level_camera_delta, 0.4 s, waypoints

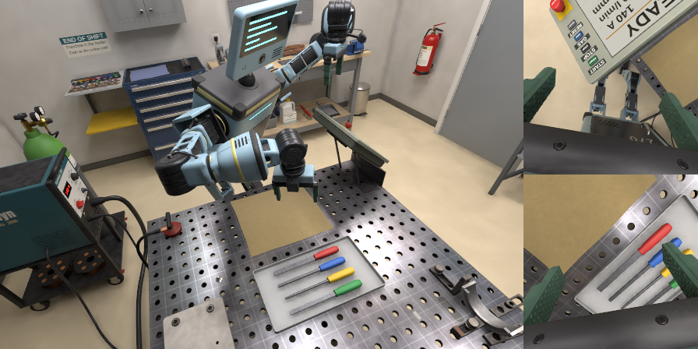R 65 575 590, 10 99 12, 98 -7 -21, 103. L 244 358 1007, 0 100 0, -54 0 -84, 110. Base. Camera 807, -5 63 78, 100 8 0

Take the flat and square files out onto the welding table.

R553576441507554498469 L500500500
